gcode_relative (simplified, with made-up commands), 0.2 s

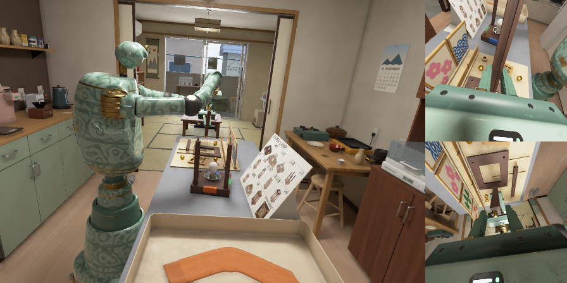R 525 112 1159, 4 50 -87, -100 9 0, 40. L 531 179 1048, -7 -87 -49, -100 8 0, 19. Base. Camera 253 -1278 1405, 20 93 -30, 98 -19 7

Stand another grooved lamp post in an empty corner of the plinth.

T1 G91 G1 X0.2 Y6.1 Z-11.8
T2 G91 G1 X-0.1 Y-0.4 Z0.1 A0.0 B0.0 C0.0 S9.4
